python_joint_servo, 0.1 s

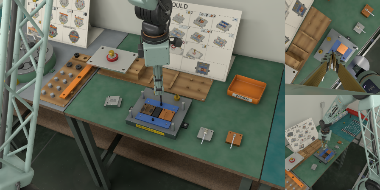R joints 11 27 122 0 31 -128, 635 -114 905, 0 0 -100, -89 -45 0, 3. Torso joints 34. Base. Camera -55 -458 1672, 60 36 -72, 44 -90 -9
arm.servo_j([0.188, 0.468, 2.127, 0.008, 0.547, -2.233])
arm.gripper.move(0.003)
torso.move(0.034)
base.move(0.000, 0.000, 0.000)

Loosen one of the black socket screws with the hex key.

arm.servo_j([0.188, 0.469, 2.130, 0.003, 0.541, -2.603])
arm.gripper.move(0.000)
